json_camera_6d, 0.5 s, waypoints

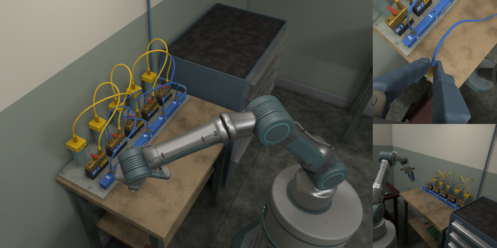R -166 192 1084, -13 34 93, 99 14 8, 12. Base. Camera 1051, 3 -71 -70
{"arm": {"position": [-0.166, 0.192, 1.084], "rotation": [0.106, -0.930, 0.351, 0.986, 0.144, 0.084], "gripper": 0.012}, "base": [0.000, 0.000, 0.000]}

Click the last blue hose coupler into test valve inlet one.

{"arm": {"position": [-0.283, 0.183, 1.093], "rotation": [-0.031, -0.936, -0.351, 0.932, -0.154, 0.327], "gripper": 0.006}, "base": [0.000, 0.000, 0.000]}
